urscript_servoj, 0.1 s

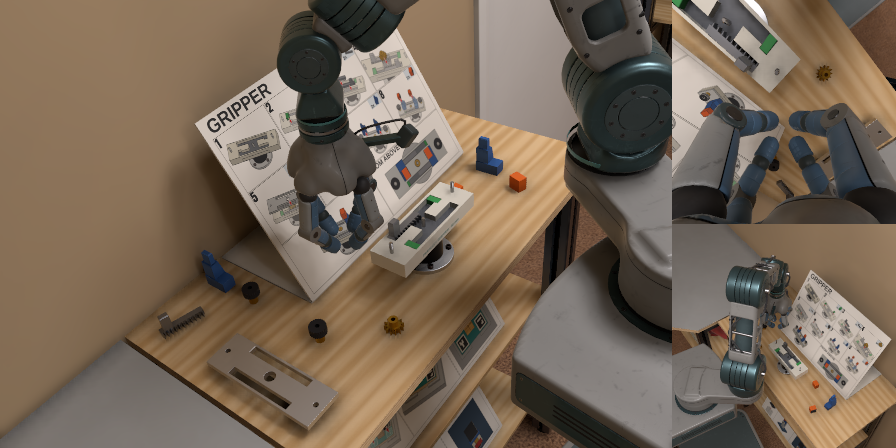R joints 30 -77 14 116 0 50 -50, 438 159 126, 0 0 -100, -10 99 0, 24, tips 0 -21 157, 21 0 158, 0 21 158, -22 0 157. Torso joints 587. Base. Camera -123 581 722, 62 -46 -64, -68 -72 -14
servoj([0.5296, -1.3359, 0.2397, 2.0321, 0.0053, 0.8733, -0.8721])
rq_move(217)
set_thumb([0.000, -0.021, 0.157])
set_index([0.021, 0.000, 0.158])
set_middle([0.000, 0.021, 0.158])
set_ring([-0.022, 0.000, 0.157])
set_torso([0.587])
set_base([0.000, 0.000, 0.0000])

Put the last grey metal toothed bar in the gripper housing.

servoj([0.3977, -1.2438, 0.3736, 1.8644, 0.0021, 0.8986, -0.7950])
rq_move(214)
set_thumb([0.000, -0.022, 0.157])
set_index([0.022, 0.000, 0.157])
set_middle([0.000, 0.022, 0.157])
set_base([0.000, 0.000, 0.0003])
